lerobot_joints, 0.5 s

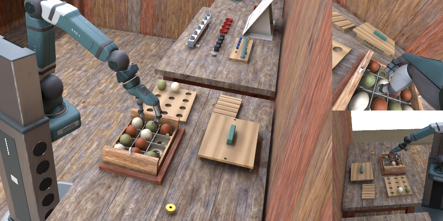R joints 78 -5 124 24 7, 175 -438 102, 7 0 -100, 12 -99 1, 42, tips 15 18 125, 22 75 126, 4 75 126. Torso joints 469. Base. Camera -700 -1158 858, 68 50 -54, 62 -78 6
{"j1.pos": 77.7, "j2.pos": -5.3, "j3.pos": 123.8, "j4.pos": 23.9, "j5.pos": 6.6, "grip.pos": 44, "thumb_x.pos": 15.0, "thumb_y.pos": 18.3, "thumb_z.pos": 124.7, "index_x.pos": 21.5, "index_y.pos": 75.3, "index_z.pos": 125.6, "middle_x.pos": 3.8, "middle_y.pos": 75.0, "middle_z.pos": 125.9, "t1.pos": 468.9, "forward.pos": 0.0, "left.pos": 0.0, "turn_left.pos": 0.0}

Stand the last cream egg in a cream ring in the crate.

{"j1.pos": 62.3, "j2.pos": -5.0, "j3.pos": 122.9, "j4.pos": 24.6, "j5.pos": 5.5, "grip.pos": 46, "thumb_x.pos": 15.5, "thumb_y.pos": 17.4, "thumb_z.pos": 124.7, "index_x.pos": 21.5, "index_y.pos": 76.1, "index_z.pos": 125.6, "middle_x.pos": 3.8, "middle_y.pos": 76.8, "middle_z.pos": 125.9, "t1.pos": 468.9, "forward.pos": 0.0, "left.pos": 0.0, "turn_left.pos": 0.0}
